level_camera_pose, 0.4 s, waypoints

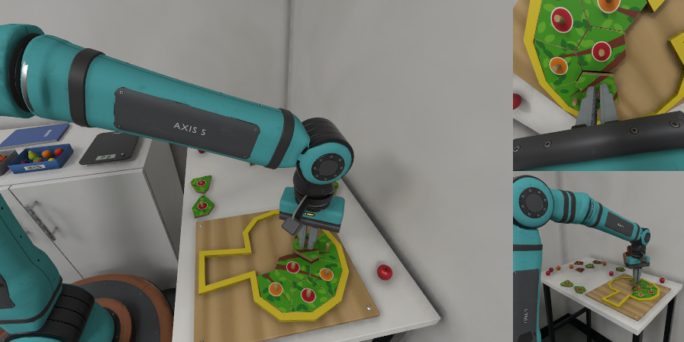R 89 440 333, 0 100 0, -94 0 33, 7. Base. Camera 483, -2 60 80, 100 4 0
R522610333500600500406500533007 B500500500

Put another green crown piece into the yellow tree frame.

R522610334500600500406500533000
